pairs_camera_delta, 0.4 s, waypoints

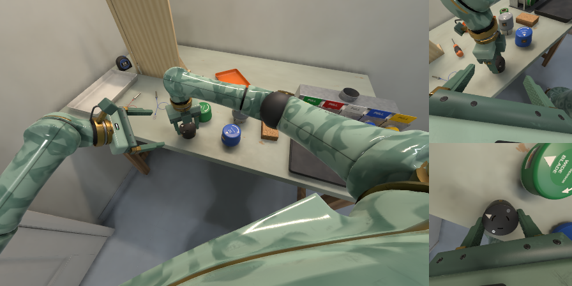R -106 -58 623, 0 56 83, 93 -31 21, 65. L -185 -44 478, 64 -13 75, 39 90 -17, 100. Camera 519, 0 -56 -83

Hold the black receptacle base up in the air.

R: position x=-5 y=-31 z=-47 rotation rx=-3.2 ry=-4.9 rz=+0.5 grip=-10 | L: position x=-10 y=-23 z=+9 rotation rx=-3.1 ry=+8.9 rz=-14.0 grip=-3
